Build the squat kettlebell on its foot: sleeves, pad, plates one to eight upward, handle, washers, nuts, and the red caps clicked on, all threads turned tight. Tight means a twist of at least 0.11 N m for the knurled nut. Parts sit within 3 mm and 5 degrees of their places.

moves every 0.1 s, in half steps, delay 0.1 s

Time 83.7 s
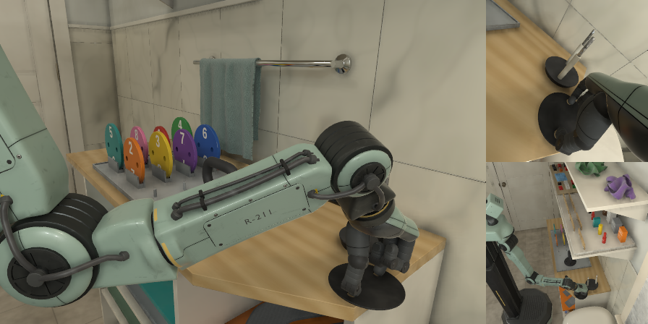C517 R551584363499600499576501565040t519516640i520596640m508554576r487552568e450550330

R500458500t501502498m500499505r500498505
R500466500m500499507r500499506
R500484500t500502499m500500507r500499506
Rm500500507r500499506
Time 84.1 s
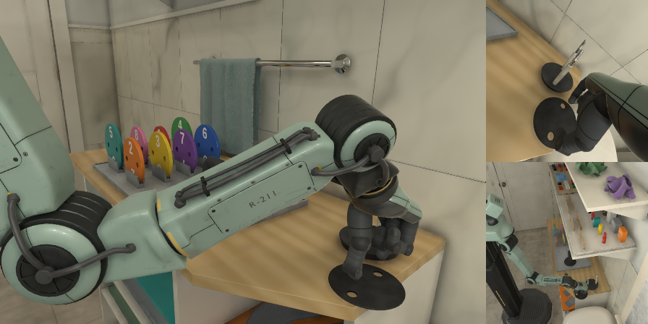C517 R551576363500600499576501565039t520516638i520595639m508553580r487550572e452549331

Rm500499506r500498505
Rm500499505r500499504
Rt500499501i500501502m500499504
Rt501494505i502508507m499501515r500500501
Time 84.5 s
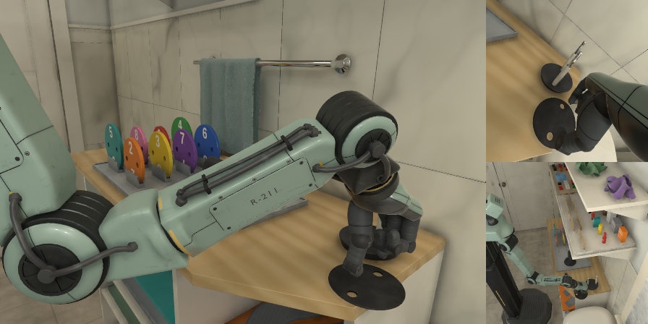C517 R551576363500600499576501565038t520517638i520596639m508552588r487549579e452549331

Rt502484509i504519510m498511537
Rt499477509i506525508m499545555
Rt498478504i508516504m501569544
Rt500486500i507505501m502552523
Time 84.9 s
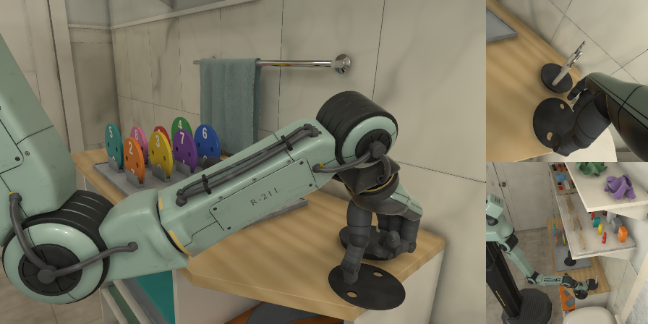C517 R551576363499600499576501565070t521501647i523616650m506564628r487549579e452549331

Rt500494499i505503499m502530502
Rm501513500
Rm500509499
hold
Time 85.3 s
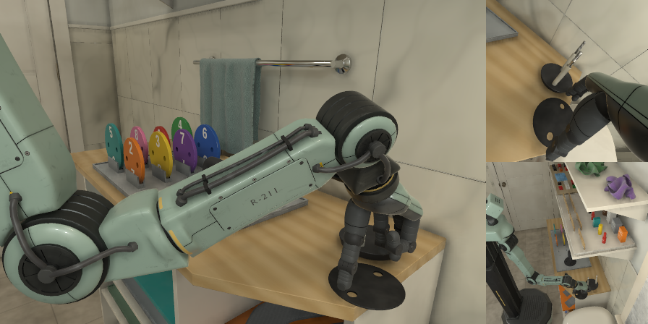C517 R551576363500600499576501565115t520487648i531622650m508621650r487549579e452549331

hold
R509492498497512508500t500502501i500499500m500497500
R520486496492526515500t500506501i500496499m500493500
R529484494488536523500t500509501i500494499m500490500
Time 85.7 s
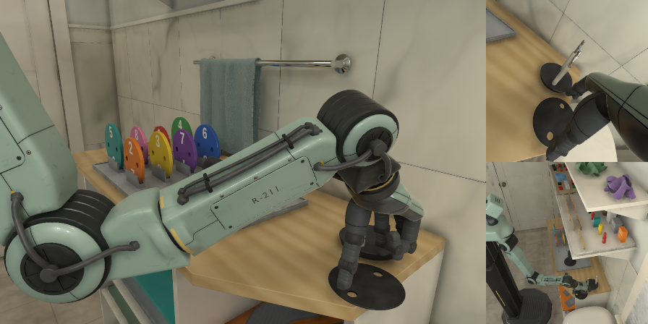C517 R552575363497600498578504562115t520487648i531620651m508625650r487549579e454549331

R532486491486544530500t500511500i500493498m500490500
R535488488487546534500t500509500i500493499m500490500
R535492488490546535500t500506499i500491500m500489500
R534498484492548533500t499505498i500490500m500489500
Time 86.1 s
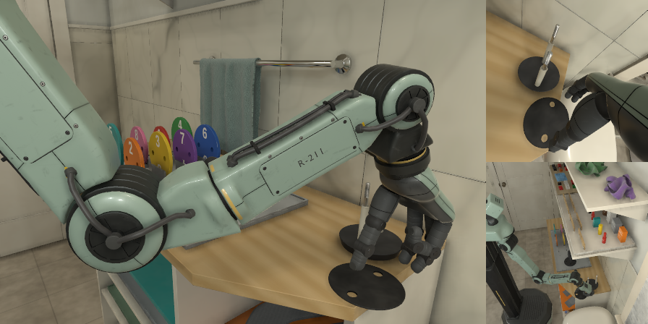C517 R559572360470595494591531529091t520501649i530610650m508611650r487549579e474538336

R531502481495548534500t499507499i500489500m500489500
R529506478500548534500t500509500i500489500m500489500
R524510476503548531500t500510500i500489500m500489500
R519514473506548532500t500511500i500489500m500489500
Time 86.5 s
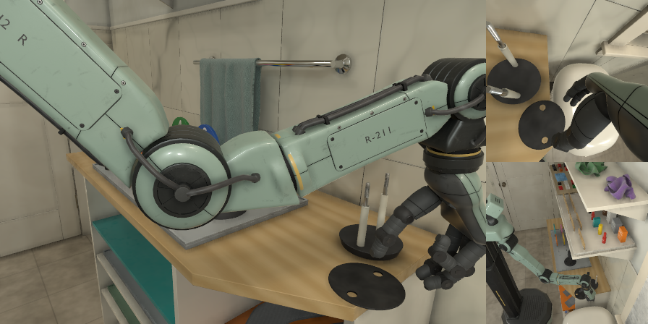C517 R564572357447585506585553499072t519508648i530598650m508599650r487549579e486529337

R516514473509550532500t500512500i500489500m500489500
R511512470512550529500t500511500i500489500m500489500
R504512468515548529500t500510500i500489500m500489500
R498512467518548530500t500510500i500496500m500495500
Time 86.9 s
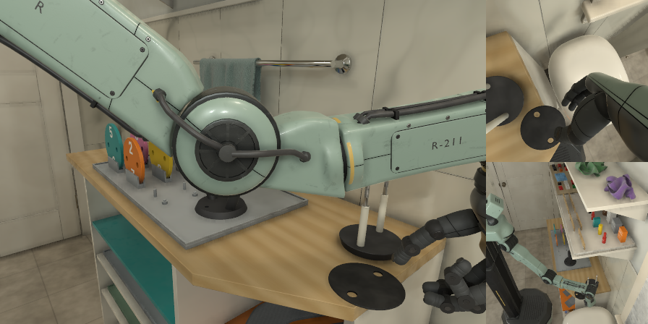C517 R567575352435568534563573474044t519521648i530584650m508585650r487549579e497518331

R494512468519548528500t500510500i500496500m500495500
R488516468522548526500t500501500m500499500
R485520468526546525500t501511497i499491498m500492497r500500498
R483526467529546525500t500501500i500499500m500499500r500500501
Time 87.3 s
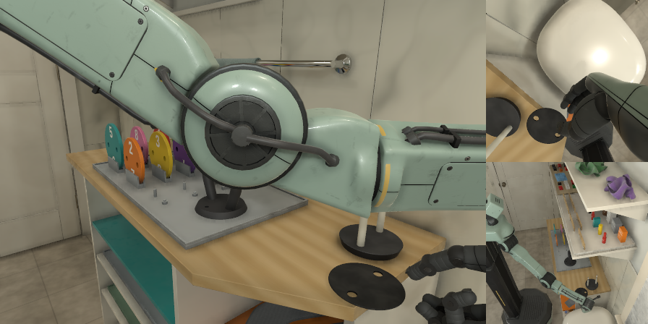C517 R565577346443542570530590470027t519531648i530577650m508578650r487549579e500513318

R481530469531546521500t500503501r500500501
R478536474533544520500t500497501i501502501m500502501
R479538484533542517500t501512497i500494498m500494498r500500498
R480532501529534512500t500501500i500501500m500501500r499500500
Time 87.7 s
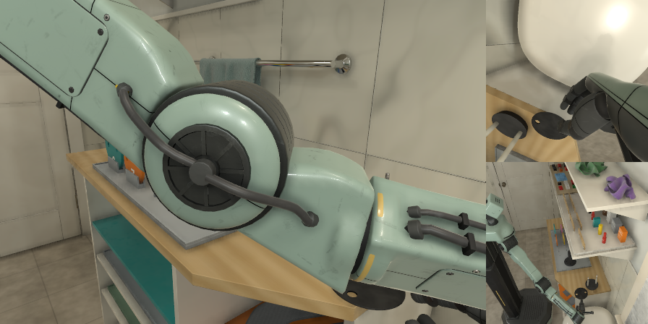C517 R562582341463517591508598484023t520534649i530576650m508576649r487549580e496517310

R483524517522526507500r500500501
R490512516511514504500r500500501
Rm500501501
hold
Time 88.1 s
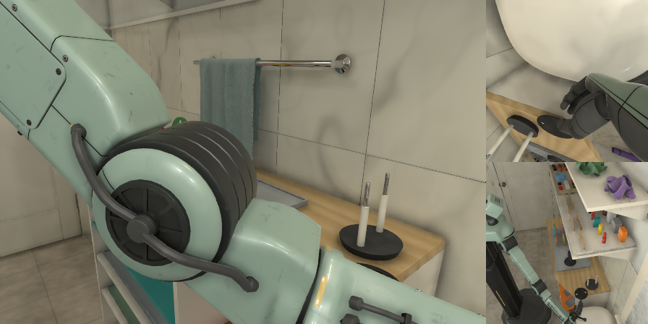C517 R559587344482500598500600500022t520536648i530576650m508577649r487548580e488525307

hold
hold
hold
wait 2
R494500521t500503500i500497500m500496500
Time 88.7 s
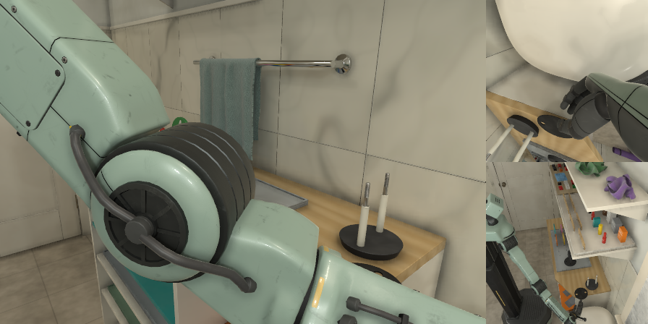C517 R559587344482500598500600500022t520536649i530577650m508577650r487548580e488525307

R491500542t500505500i500496500m500495500
R488500550499500498500i500496500m500495500
R489498546t500504500i500496500m500495500
R494500526t500504500i500496500m500495500
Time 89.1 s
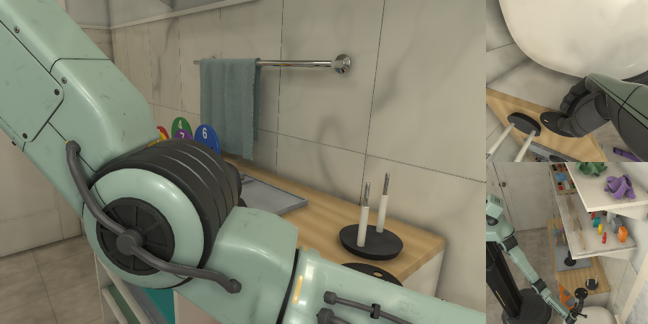C517 R557587352482501598500600499013t520540649i530573650m508572650r487548580e482531313

R499500508t500504500i500495500m500495500
Rt500504500i500495500m500495500
Rt500504500i500495500m500495500
Rt500499500i500495500m500495500
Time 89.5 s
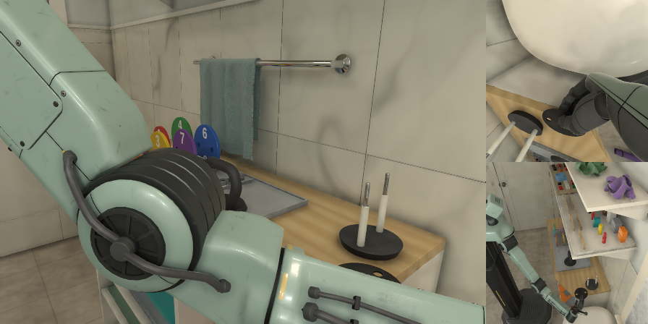C517 R557587354482501598500600499003t520544649i531567650m508566650r487548580e482532314

Rt500501500i500499500m500499500
Rt501514495i499495497m500494496r500500498
R498494501t503529488i497489494m499489493r500500496
R498472501t504531486i497487494m499486492
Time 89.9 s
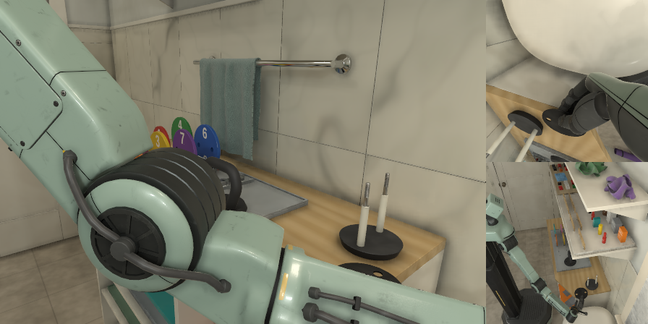C517 R557587354482500598500600500000t520545649i530564650m508564650r487549579e482532314

R500450500t502524490i498489496m499489494r500500496
R503436500t503524490m498488494r500500497
R510432499503502500500t503528487i497487494m497487492r500500497
R537428500506504500500t504532485i496485493m497485491r500501497
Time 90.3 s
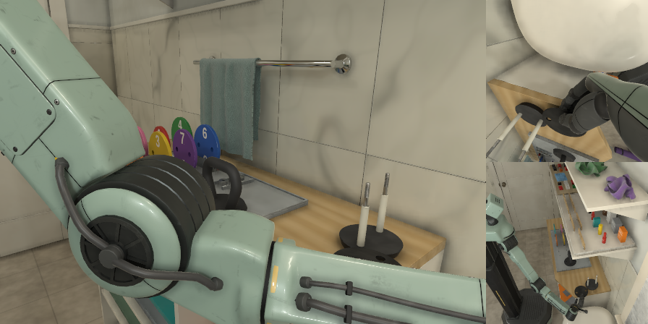C517 R557577355482501598501600499000t520547648i531564649m509563649r487549574e480534314

R562422502507506499500t504533484i496484493m498484491r500501497
R572414510507506499500r500501497
R565412523506506500500m503486492r500501497
R548412546502502499500
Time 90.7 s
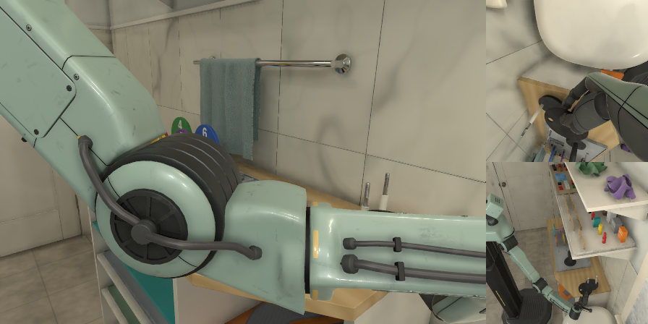C517 R569560356486497599501600503000t519548648i529564649m502561648r487550571e488527313

R527420572496498498500
R507446594489494493500t503527488i499486493m502489494r500501498
R489474604481492487500t503526489i499486494
R473496589477488485500t502525489i498487494m501490494r500501499
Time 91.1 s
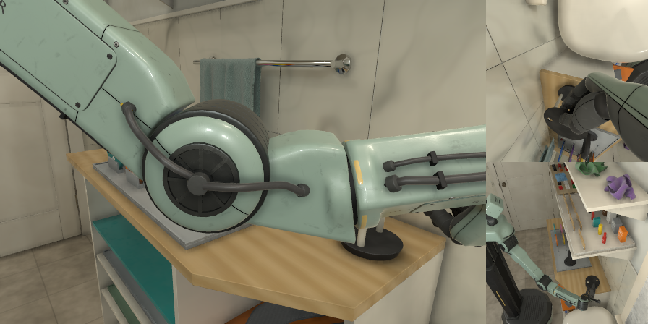C517 R575543373484503599505600497000t520548648i530564649m507563649r486551568e493522324

R468504567479488484500t501523491i497489496m499490495
R479506534488492489500
R492502509t501522491i498489495
hold
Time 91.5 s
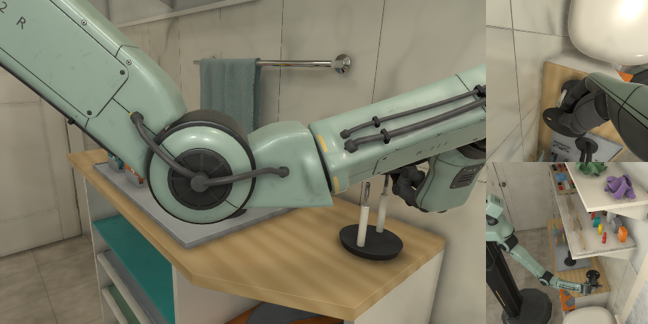C517 R570544385478518596515598485000t520548648i530564650m508564649r486552567e490525330

hold
R500512500496502495500
R499522498494504490500
R497524500
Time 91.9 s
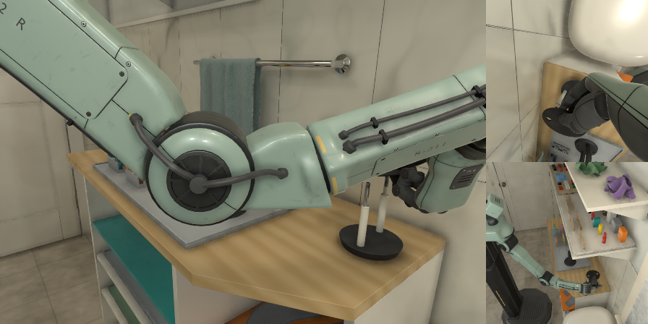C517 R570545385479519596516597484000t520548648i531564649m508564649r486552567e490526330

R500522500
R500530500m499489494
R498534501
R498538501
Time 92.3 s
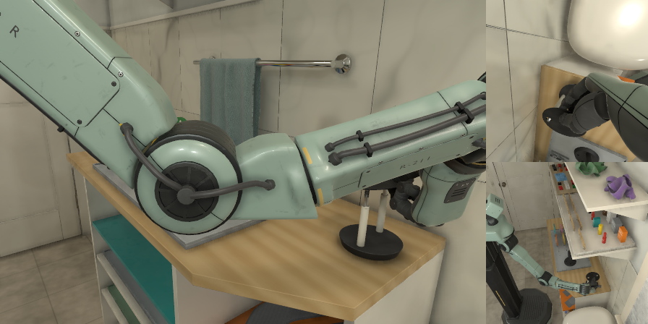C517 R570551385481521596518597483000t520548648i531564649m508564649r486552567e487528330

R498538501
R500530500
R499518498
R502508496
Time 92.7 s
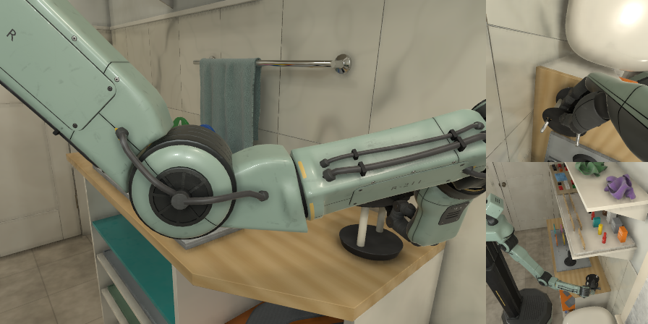C517 R570559385481521596518597483000t520548648i531564649m508564649r486552567e486529330

R503504495
R506504498
hold
R499500498t501524490i497487495m499488494
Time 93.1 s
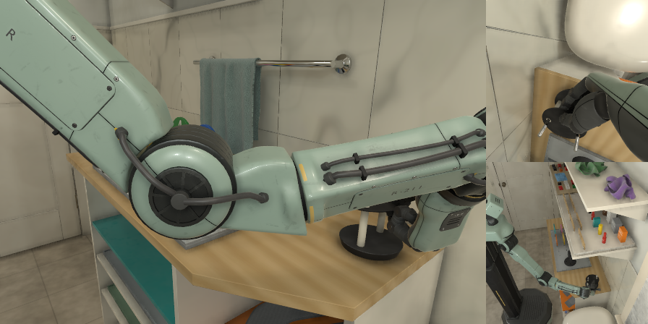C517 R570561385481521596518597483000t520548648i531565649m507563649r486552567e486529330

R497502497t502527488i497486494m499487493
R499510498504500505500t501526488
R500516500509500511500t501522491i497488495m500489494
R501512502
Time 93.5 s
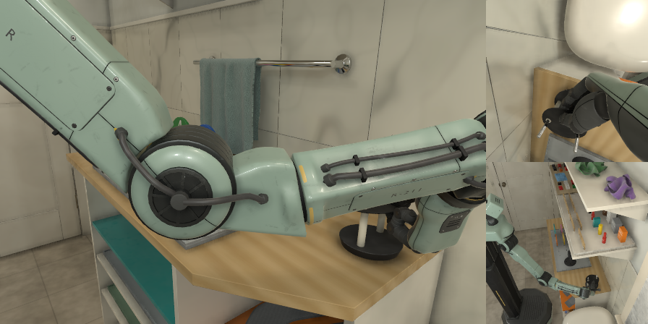C517 R570562385480519596517597484000t520548648i531564649m507564649r486552567e486529330

hold
hold
hold
hold
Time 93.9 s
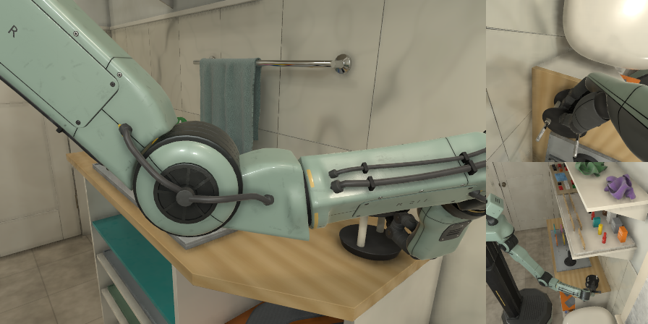C517 R570563385480516597514598487000t520548648i530564649m507564649r486552567e487528329

R500514500499500498500
R497528500496500495500
R497532500492500494500
R498526501489500491500
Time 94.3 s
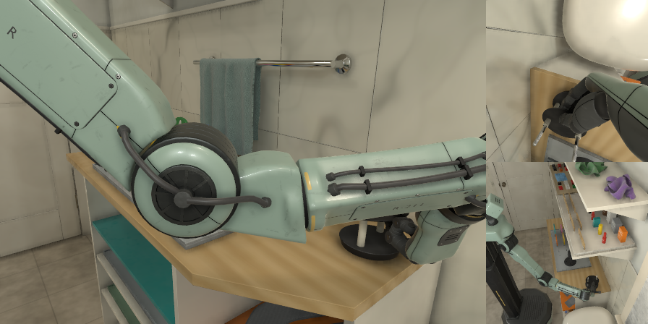C517 R570567385480519596516597484000t520548648i530564649m507564649r486552567e486529330

R497518503484502487500
R497510503483502486500
R498502501489500491500
hold
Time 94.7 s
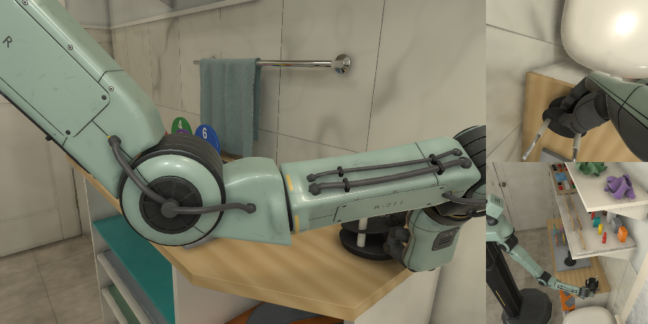C517 R570571385483530594524594475000t520548648i530564649m507564649r486552567e483532331

hold
R500502503486504499500t500517494i498491497m500492496
R498502507472506498500t500506498i499497499m500497499
R495500510468506496500t500499500i500501500m500501500
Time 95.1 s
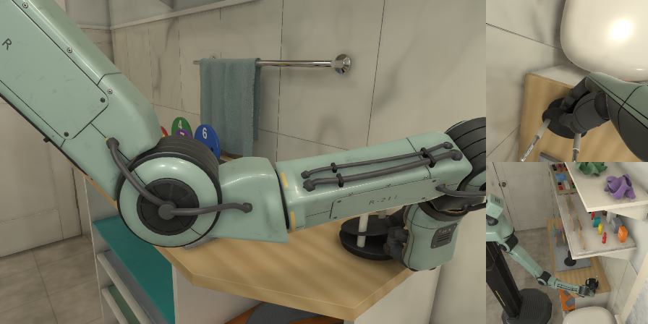C517 R570572385484536592525592469000t520548648i530565649m507564649r486552567e482533333

R495502510466506495500
R498504510468506493500i500501500m500501500
R496504511468506493500t500499500m500501500
R496504514466506495500t500497500i500502500m500503500
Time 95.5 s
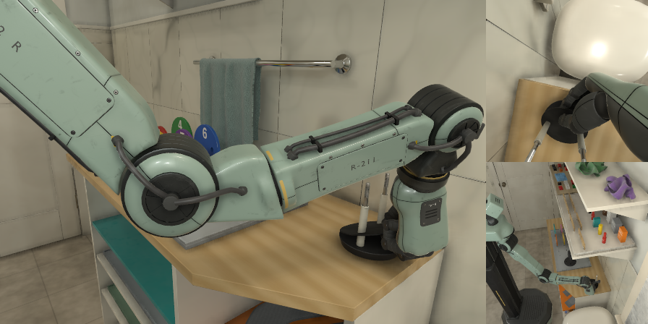C517 R570573386490558581527580446001t520546648i530567650m507565650r486552567e480533339

R498502513470506496500t500492500i500507500m500508500r500499504
R504500499482502497500t500487500i500513499m500513499r500499506
R510500484t500490500m500510500r500499506
R510500475i501505500r500499507
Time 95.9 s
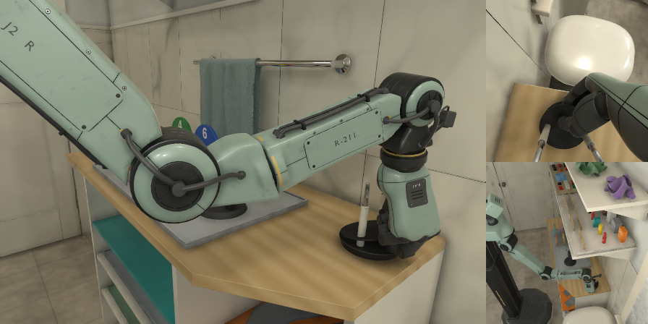C517 R570574387495573568527566430016t520539648i530574650m507573649r487551571e480533345

R513498473m501501501r500499506
R517486467t500500501r500498505
R520470465499498498500
R513440484492488488500
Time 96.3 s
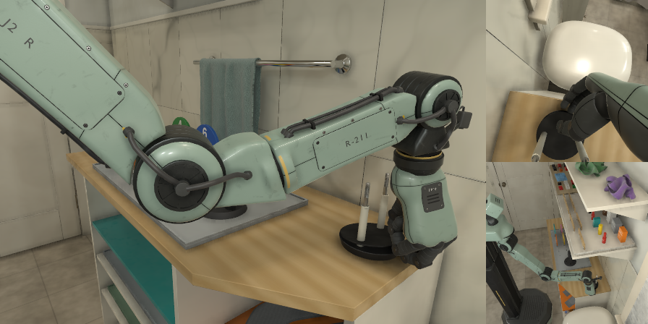C517 R573572380495573568527566430027t520533649i531579650m508579650r487549579e483531341

R499410514488476476500
R481394548484466469500
R467392576484462466500
R456404593487462466500
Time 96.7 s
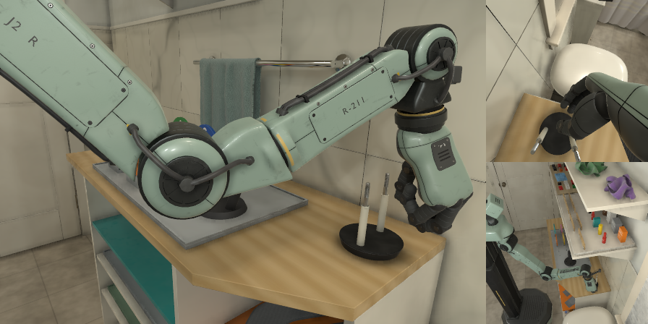C517 R572552384497580559552552432026t520533649i531579650m508579650r487548579e480531348

R447418601490462469500
R439438607490462477500
R433454615492464481500
R427472618491466487500
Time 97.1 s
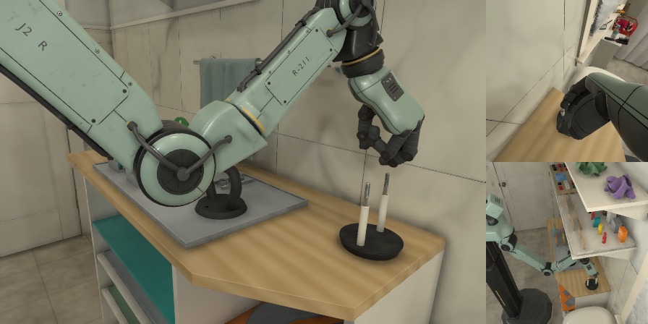C517 R560536406499586552579532448026t520533649i531579650m508579650r487548579e474532359

R423488616489468491500
R422498615488470495500
R419502612487470498500
R417506609487472498500
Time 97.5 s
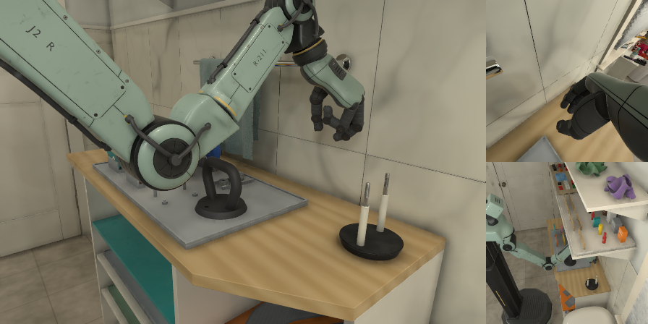C517 R545533429495590544590523463026t520533649i531579650m508579650r487548579e468532369

R412510607486472496500
R409510602486472496500
R405508598487472498500
R401504593487472498500
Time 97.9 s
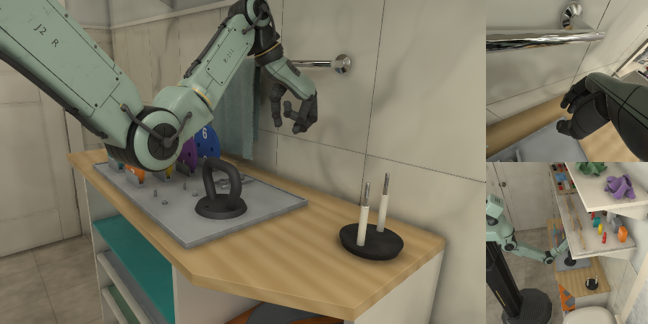C517 R525536452489594532597517482026t520533649i531579650m508579650r487548579e460529381

R397500591488472495500
R394500588489474493500
R393500587490472495500
R390498584490472495500
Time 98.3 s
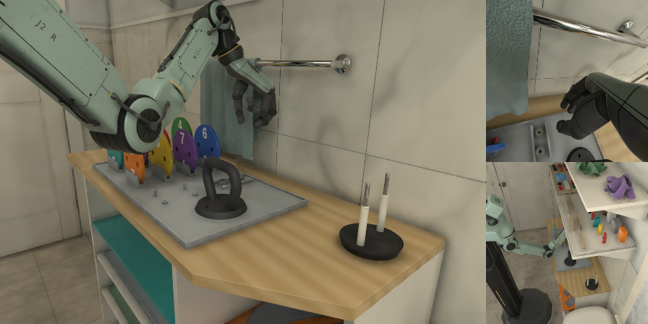C517 R502536472487597519599513501026t520533649i531579650m508579650r487548579e449525392

R390498581492472494500
R390500581493472492500
R389502582493472492500
R387506581495472491500
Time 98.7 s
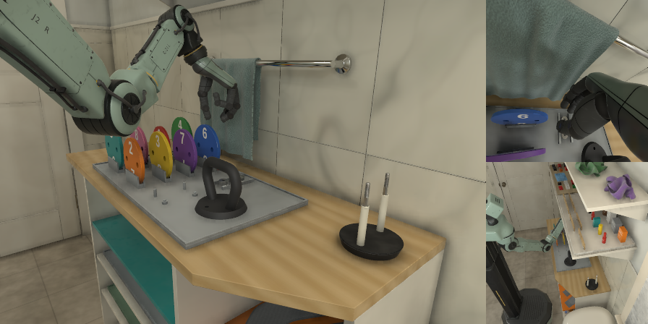C517 R478536490490599509597508521026t520533649i531579650m508579650r487548579e437520402

R389510582497472490500
R392514583498472491500
R393516581499470490500
R400520578501472492500
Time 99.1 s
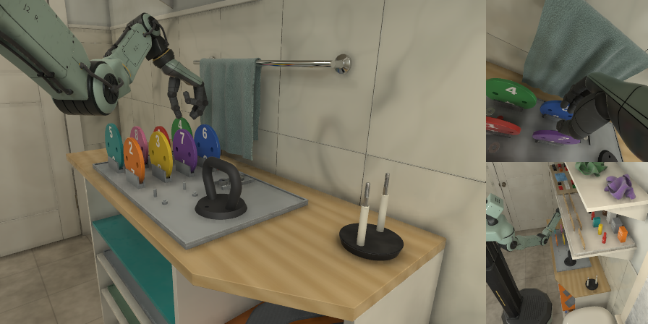C517 R453539508496600503591503542026t520533649i531579650m508579650r487548579e424511410

R409524573502476493500
R426528561502480493500
R443534547503484495500
R467526529503490497500
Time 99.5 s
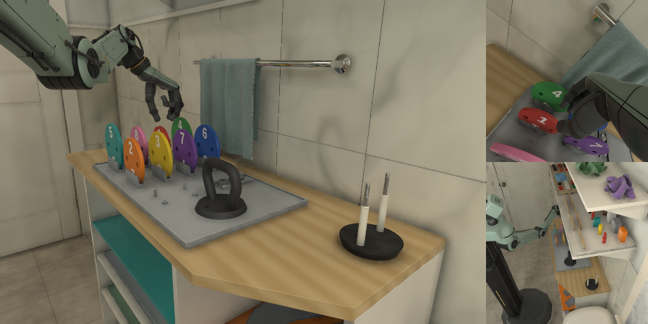C517 R433544524502600501581498558026t520533649i531579650m508579650r487548579e414500417

R491512511503496500500
hold
hold
hold
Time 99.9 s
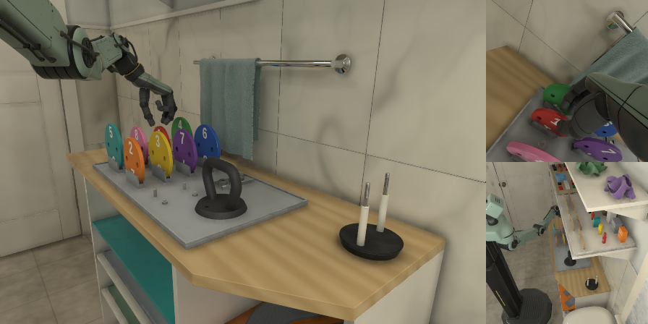C517 R429548528503600502578496562026t520533649i531579650m508579650r487548579e412497419

hold
hold
R503498500
hold
